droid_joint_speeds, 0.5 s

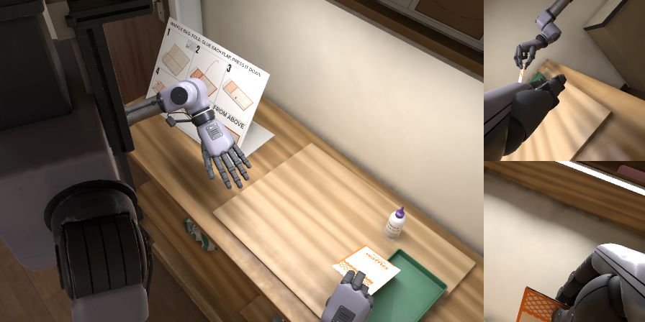R joints -12 33 103 144 -29 -103, 490 -227 128, 70 55 -45, 43 18 88, 0, tips 15 40 124, 21 53 126, 5 52 125, -12 43 55, -28 40 51. L joints -13 27 131 67 -84 -60, 341 207 83, 14 -15 -98, -12 98 -17, 30, tips 56 -103 74, 30 -143 97, 5 -154 102, -20 -145 98, -44 -120 89. Torso joints 478. Base. Camera 100 -573 1033, 24 62 -75, 93 -37 0

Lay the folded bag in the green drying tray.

[0.34, 0.03, -0.44, -0.02, -0.17, 0.07, 1.00, 0.000, 0.000, 0.000, 0.000, 0.000, 0.000, 0.000, 0.000, 0.000, 0.000, 0.000, 0.000, 0.000, 0.000, 0.000, 0.00, 0.00, 0.00, 0.00, 0.00, 0.00, 0.69, 0.000, 0.000, 0.000, 0.000, 0.000, 0.000, 0.000, 0.000, 0.000, 0.000, 0.000, 0.000, 0.000, 0.000, 0.000, 0.000, 0.000, 0.000, 0.000]
